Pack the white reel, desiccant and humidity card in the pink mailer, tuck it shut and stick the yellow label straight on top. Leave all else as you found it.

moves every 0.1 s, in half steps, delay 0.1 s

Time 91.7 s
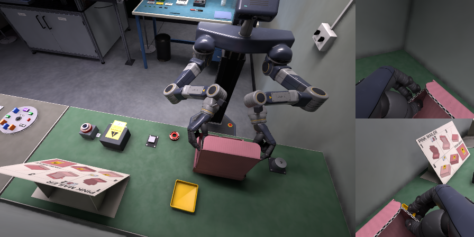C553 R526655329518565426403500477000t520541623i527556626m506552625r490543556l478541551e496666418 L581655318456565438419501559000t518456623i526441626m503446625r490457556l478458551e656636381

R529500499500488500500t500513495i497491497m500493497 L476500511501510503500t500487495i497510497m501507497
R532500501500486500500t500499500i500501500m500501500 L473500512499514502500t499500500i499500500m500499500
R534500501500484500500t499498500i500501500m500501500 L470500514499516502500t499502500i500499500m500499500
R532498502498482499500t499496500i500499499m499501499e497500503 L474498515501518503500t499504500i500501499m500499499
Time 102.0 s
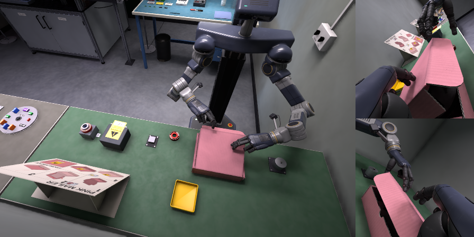C553 R541674373529585456548447430092t515493624i524601625m506600625r490540566l479539560e499706456 L583684343459591494590542515094t515507624i524398625m506399626r490460566l478461559e679677397

R546494483500536500500 L506504500498488499500i499505501
R557496468500536500500 L506504500501490498500
R559496462500532500500 L504504500501494498500
R552496464500526500500
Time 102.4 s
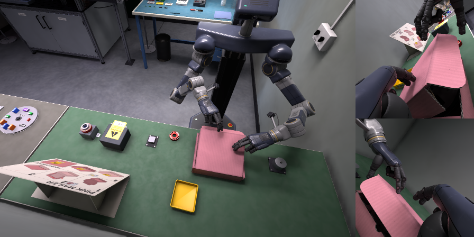C553 R552673366518585451528448420092t515493624i524601625m506600625r490540566l479539560e503705448 L584685342460591491589541521093t515507624i524399625m506399626r490460566l478461559e680678398

R534498475498520499500 Li500505501
R515498491
hold
hold
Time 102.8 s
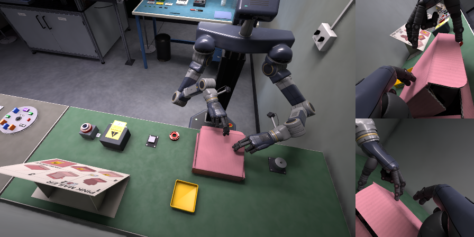C553 R556673363513585449521447418092t515493624i524601625m506600625r490540566l479539560e506704442 L584685342460591491588541522093t515507624i524400625m506399626r490460566l478461559e680678398

hold
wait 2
R500500500
hold
R502500501 Li500504502
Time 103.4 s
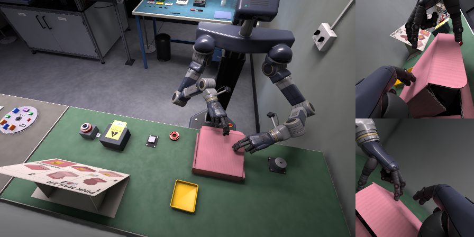C553 R556673363513585449521447418092t515493624i524601625m506600625r490540566l479539560e506704442 L584685342460591491589541521093t515507624i524400625m506399626r490460566l478461559e680678398

hold
hold
R496508490
R492518479 Li500502500
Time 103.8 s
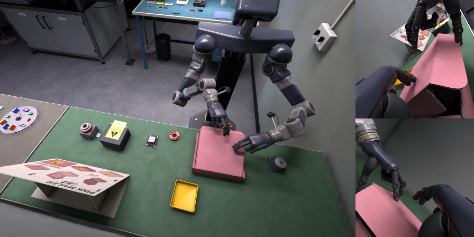C553 R556673362514585448521447418092t515493624i524601625m506600625r490540566l479539560e506704443 L584685342460591491589541521093t515507624i524400626m506399626r490460566l478461559e680678398

R491520475e497502507 Li500501500
R492516473 Li500502500
R491510470
R493506471t498502501 Li499502500
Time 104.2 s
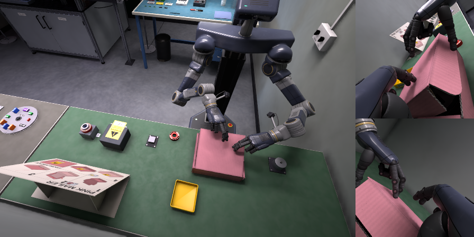C553 R555677356514585449521447418095t517491624i524601625m506600625r490540566l479539560e506704443 L584685342460591491589541521093t515507624i524400626m506399626r490460566l478461559e680678398

R496506483t497503501 L500506504
R499510497 L500512506
R500514504t496506501 L499516508i500502500
R500514506 L499518508
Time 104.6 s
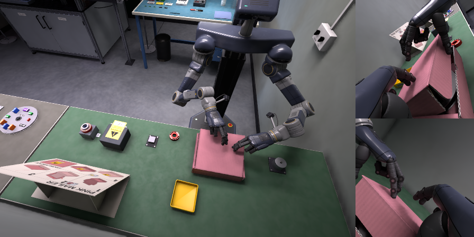C553 R555680354513585449521447418096t516490624i524601625m506600625r490540566l479539560e506705444 L584687343460591490588541521093t515507624i523399625m506399626r490460566l478461559e681679399

R498514506t496506501 L499520508
R500512506t496506501 L499520508i501503501
R500508506 L499520508i502503501
R501504507t497506501 L499520508i502504501
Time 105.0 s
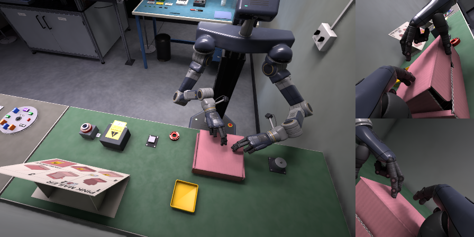C553 R555682355513585449521447418094t514492624i524601625m506600625r490540566l479539560e508707447 L584690344459591490588542522094t515507624i523398625m506399626r490460566l478461559e681682401

R500500506 L498514506
Rt498506502
R499498502t498507502 Li502504502
hold
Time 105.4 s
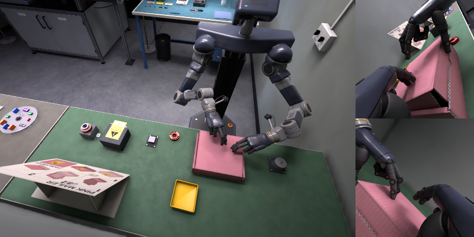C553 R555683355513585449521447418094t514492624i524601625m506600625r490540566l479539560e508708448 L584691344459591490588542522093t515507624i523399625m506399626r490460566l478461559e681683402

Rt499507501
R498496504
R495488522 L497512507
R490478539500502500500 L497518512e503502503
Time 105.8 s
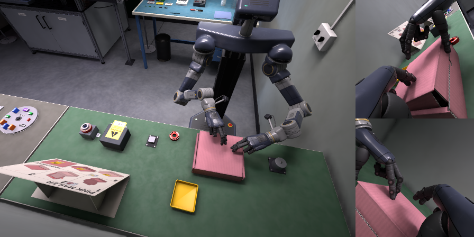C553 R554682357513585449521447418090t514496625i524601625m506600625r490540566l479539560e508708448 L584692344459591490588542522093t515507624i524400626m506399626r490460566l478461559e681683402

R471466544500508500500t500501500 L499518513i501503500
R449458539500514500500t501496499 L502516512
R434454533500516500500t501495499e469480496 L501516509
R434456528500516500500e465476496 L500516506
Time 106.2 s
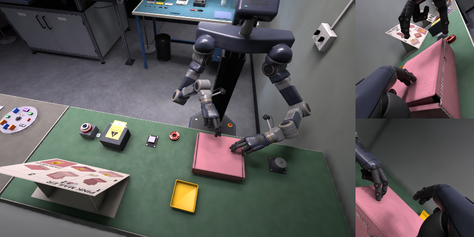C553 R544674365509585447514447416091t514495624i524601625m506600625r490540566l479539560e504706449 L584695346460591490588542521093t515507624i524400625m506399626r490460566l478461559e681685404

R445462522500514500500 L500514506
R461472516502512501500 L501514507i500502500m500501499
R478484510
Lm500503500
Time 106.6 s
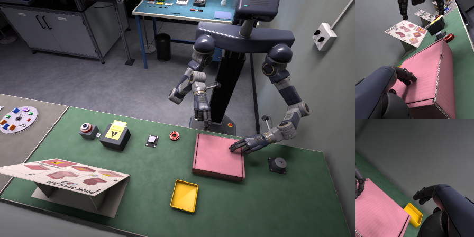C553 R535668368504585447507447415092t514494624i524601625m506600625r490540566l479539560e500703448 L584698347460591490588542522093t515507624i524400625m506398625r490460566l478461559e681686405

hold
Li499502501
R497500503t501505500i500495500m500495500 L499498502t500495501i499507501m500507501
R475502509497502501500t501513500i500488500m500487500 L500478500t500494500
R447504517496506500500i500488500m500487500 L499454497i500505500
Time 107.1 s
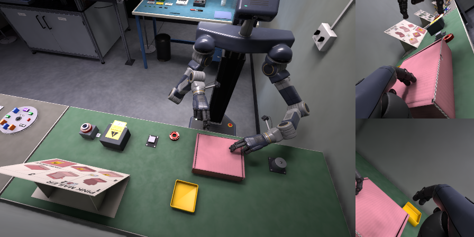C553 R533668369504585447506447416080t515500624i524594625m506594625r490540566l479539560e500703450 L584696346460591491589541521084t515503625i523405626m506403625r490460566l478461559e681685404

R423506524496506500500t500512500i500488500m500488500 L492436483501504492500t500496500i500503500m500505500
R408506528496508500500t499512500i500488500m500488500 L480434465502506486500t500495500i500503500m500505500e473420434
R401510530496508500500t500513500i500488500m500488500 L466442442504508480500t500494500i500504500m500505500e446406423
R399510529496508500500t500510500i500488500m500488500 L461454429504512476500i500504500m500505500e419404424
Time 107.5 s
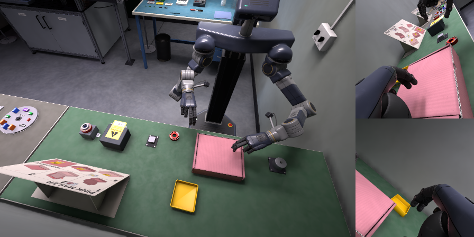C553 R514670374501583444502444417048t515515624i524578625m506578625r490540566l479539560e501709462 L580684339469595494593532518073t515497624i523409626m506409625r490460566l478461559e675670392

R399510529496508500500t500509500i500495500m500495500 L465462435503512477500t500495500i500504500m500505500
R400510531496508500500t500502500i500495500m500495500 L473470452503508484500t500495500i500504500m500505500
R402508532496510500500t500503500i500496500 L487482475499502491500t500495500i500504500m500505500
R402508530496510500500i499497500m500499500 L499492493499500497500t500496500i500504500m500505500
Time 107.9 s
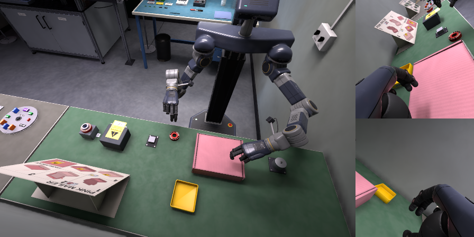C553 R491672380497581441496441419033t515522624i524570625m506570625r490540566l479539560e504711470 L574677328481598498597519513061t515491624i523414626m506415625r490460566l478461559e661656382

R404508531497508501500t501510498i499495499m500496499r500500498l500500498e490498524 Lt500496500i500504500m500505500
R402508530497508501500t500502500i500499500m500499500r500500499l499500500e486494522 Lt500496500i500504500m500505500
R401508530495510502500i500501500r500500501l500500501e487494516 Lt500496500i500504500m500505500
R401508530495510502500r500500501 Lt500496500i500505500m500505500
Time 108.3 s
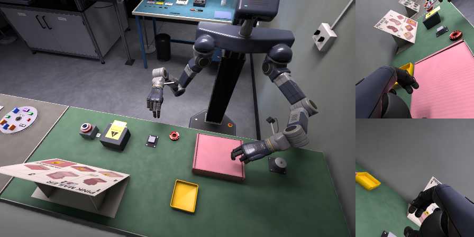C553 R470674386493579439492439421027t515526624i524568625m506568625r490540566l478539559e502710475 L575677328481598498597519513051t515487624i523420626m506422626r490460566l478461559e661657382

R401508530496508500500i500501500 L501500503t500496500i500505500m500505500
R402508530496508500500t500499500 Lt500496500i500505500m500505500
R403508529496508500500 Lt500496500i500505500m500505500
R403508529496510500500 Lt500496500i500506500m500505500
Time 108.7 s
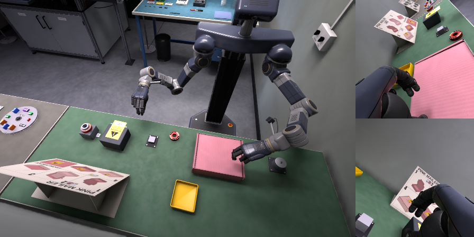C553 R448676392489577437487436424029t515525624i523569625m506568625r490540566l479539560e497708477 L575678328481598498597519513040t515482624i523426626m506428625r490460566l478461559e661657382

R402508530495510502500 Lt500496500i500506500m500505500
R407508530495508502500e473478508 Lt500496500i500506500m500505500
R424506524497508501500e475478507 Lt499496500i500506500m500505500
R442504519497506501500e481482503 Lt499496500i500506500m500505500
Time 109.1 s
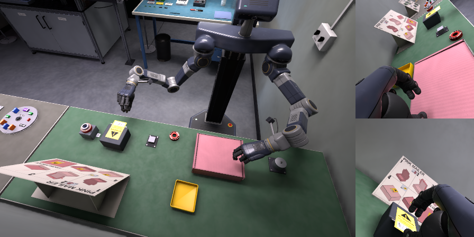C553 R427678398485575435483434427029t515525624i524569625m506568625r490540566l479539560e491703478 L574678328481598498597519513028t515477624i523434626m506434626r490460566l478461559e661657382

R469502511 Lt500495500i500506500m500505500
Lt500495500i500506500m500505500
R504498502500502500500 Lt500495500i500506500m500505500
Lt500495500i500506500m501506500
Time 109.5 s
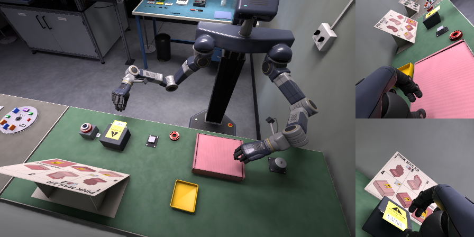C553 R423678399484574435482433428029t515525624i524569625m506568625r490540566l479539560e490702478 L575678328481598498597519513015t515471625i523441626m506441626r490460566l478461559e661657382

Lt500495500i500507500m501506500
Lt500495500i500507500m500506500
Lt500495500m500505500
R504496500 Lt500495500
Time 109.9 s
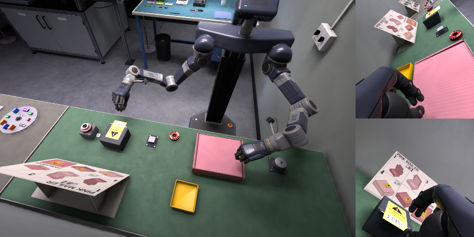C553 R423678399484574435482433428029t515525624i524569625m506568625r490540566l479539560e490702478 L575678328481598498597519513002t515465625i524449626m506448626r490460566l478461559e661657382

L504498502t500494500
Lt500494500
hold
Lt500493498i499503499m499503498r500500499
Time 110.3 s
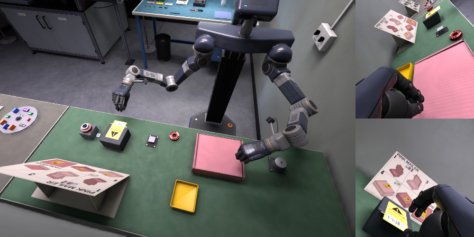C553 R423678399484574435482433428029t515525624i524569625m506568625r490540566l479539560e490702478 L575677328481598498597519513000t515460625i524449626m507449626r490460566l478461559e661657382

Lt501487495i498506497m499506496r500500498l500499498
Lt501493497i499504498m499503498r500500497l501499497
Lt500498499i500501499m500501499r500500497
Lt500498499i500502499r500500497l501499498
R503508499495500502500t500503500i500499500m500499500 Ll500500498
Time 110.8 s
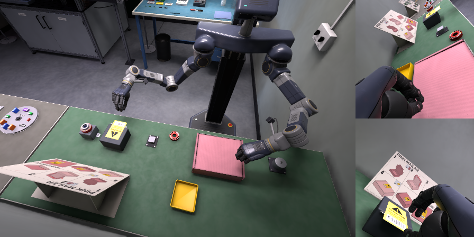C553 R423678399484574435482433428029t515525624i524569625m506568625r490540566l479539560e490702478 L575677328481598498597519513000t515459624i523450625m506450625r490460563l479460556e661657382

R503526493485500505500t500508498i500497499m500497499r500500498l500500498 Lr500499498
R503544488475500507500t500503500i500499500m500499500r500500499l500500499 Ll500500499
R503554484471500507500t500506499i500497500m500497500r500500499l500500499
R499548476474500506500t500498500i500501500m500501500r500500501l500500501
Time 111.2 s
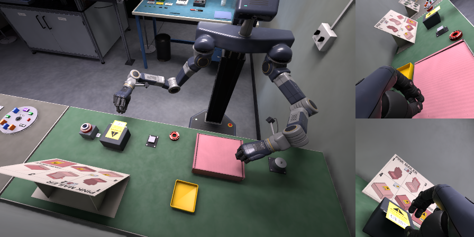C553 R423685396481565426484424437023t515530624i524567625m506567625r490540565l478539559e499708475 L575677328481598498597519513000t515459624i524450625m506450625r490459560l478460555e661657382

R495530465483500504500t500497500i500500501m500501500
R491514459t500496501
R491504459497500501500m500500501
R495500470
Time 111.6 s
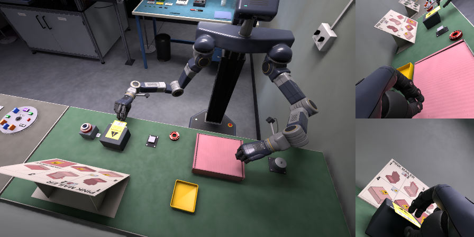C553 R422691388480556420486417445025t515527624i524567626m506567625r490540566l478539560e499708471 L575678328481598498597519513000t515459624i524450625m506450625r490459560l478460555e661657382

R499496487i500500499
R501496498
hold
hold
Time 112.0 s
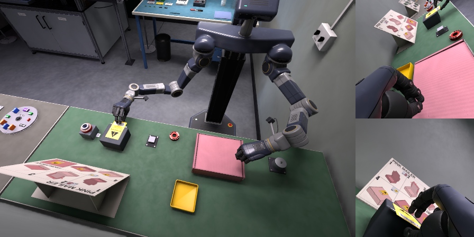C553 R421691385480556419486417446025t515527624i524567625m506567626r490540566l478539560e498708470 L575677328481598498597519513000t515459624i524450625m506450625r490459560l478460555e661657382

Rt500505500i500496500m500494500
hold
Rt500505500i500496500m500494500
Rt500505500i500496500m500494500
Rt500505500i500496500m500494500
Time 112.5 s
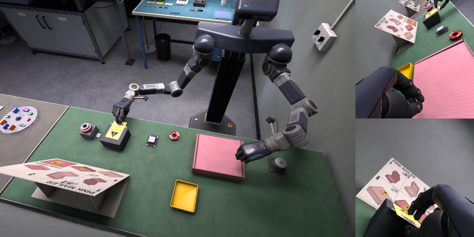C553 R421691385480556419486417446014t515532625i524563625m506560626r490540566l478539560e498708470 L575678328481598498597519513000t515459624i524450625m506450625r490459560l478460555e661657382

Rt500505500i500496500m500494499
Rt500505500i500496500m500494499
Rt500505500i500496500m500495500
Rt500506500i500495500m500500499
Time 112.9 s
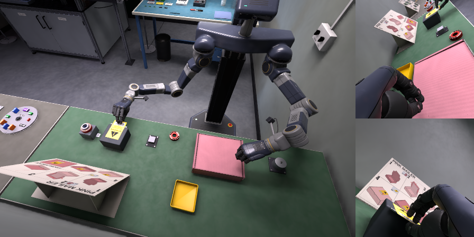C553 R421691385480556419486417446004t515537625i524557625m506554626r490540566l478539560e498708470 L575677328481598498597519513000t515459624i524450625m506450625r490459560l478460555e661657382

Rt500502499i500495500m500500499
Ri500495500
Rt500508498i499498499m500495499
Rt501515496i499498498m500493498r500500497l501501498
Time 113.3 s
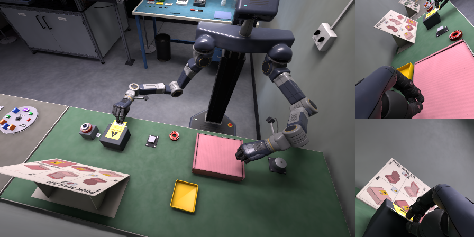C553 R421691385480556419486417446002t515537625i524553626m506555625r490540566l478539560e498708470 L575678328481598498597519513000t515459624i524450625m506450625r490459560l478460555e661657382

Rt502520493i498496497m499492496
Rt501516494i499494497m499491495r500500497l501500497
Ri499493497m499490495r500500497l500500498
Rt502512495r500500497l500500498
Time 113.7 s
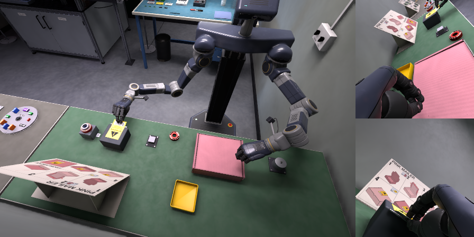C553 R421690385480555419487417446000t515542624i524554625m506555626r490540563l479540557e498708470 L575677328481598498597519513000t515459624i524450625m506450625r490459560l478460555e661657382

Rr500500497l500500498
Rm499490495r500500497l501501498
R503490503 L502498501
R503468508r500501498l500501498
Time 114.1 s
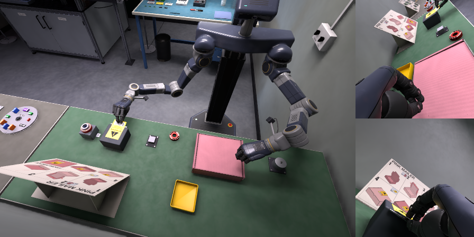C553 R421690385480555419486417446000t515542624i524554625m506554626r490540559l479540554e498708470 L575678328481598498597519513000t515459624i524450625m506450625r490459560l478460555e661657382

R507440520
R510416539e481488520
R512406549r499501498l500501498e475484524
R511404550e472480521
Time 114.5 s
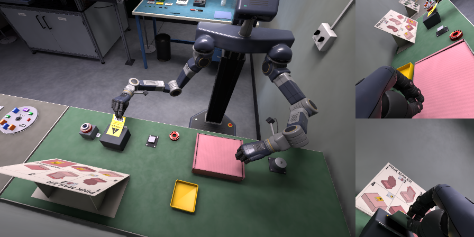C553 R422677390480556419486417446000t515542624i524553624m506552625r490541558l479541552e495705474 L575677328481598498597519513000t515459624i524450625m506450625r490459560l478460555e661657382

R522408540e478482517
R542416529r500502499e486488513
R567440507500498500500e503502508
R586472482
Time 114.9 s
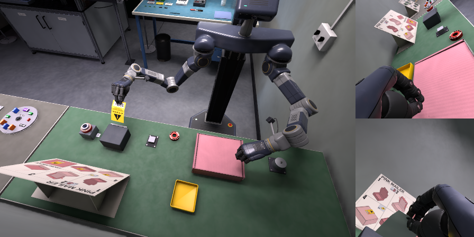C553 R428658398480556420486417446000t515542624i524553624m506552625r490543556l478542551e492703477 L575677328481598498597519513000t515459624i524450625m506450625r490459560l478460555e661656382

R597494465500496500500
R600502458
R600504458500496500500
R600504458
